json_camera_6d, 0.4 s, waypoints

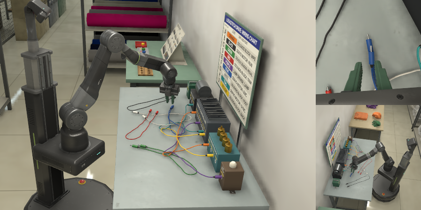R 75 -23 2039, 6 74 67, 94 18 -28, 22. Base. Camera 921, 5 -90 -43
{"arm": {"position": [0.075, -0.023, 2.039], "rotation": [0.331, -0.652, 0.682, 0.942, 0.181, -0.284], "gripper": 0.022}, "base": [0.000, 0.000, 0.000]}

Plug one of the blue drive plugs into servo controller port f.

{"arm": {"position": [0.077, -0.027, 2.042], "rotation": [0.332, -0.644, 0.690, 0.942, 0.183, -0.283], "gripper": 0.022}, "base": [0.000, 0.000, 0.000]}
